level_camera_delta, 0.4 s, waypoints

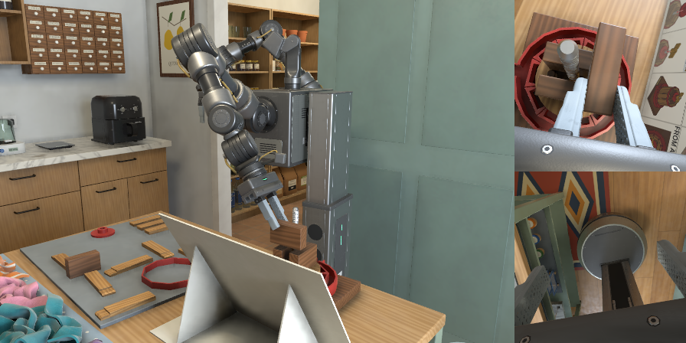R -202 209 1939, 0 100 0, 56 0 83, 110. L 51 362 1020, 45 82 -35, -61 0 -80, 27. Base. Camera 563, 0 22 97, 100 0 0

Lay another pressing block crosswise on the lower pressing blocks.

R500501501500500500500 L500501502500498500473 B500500501
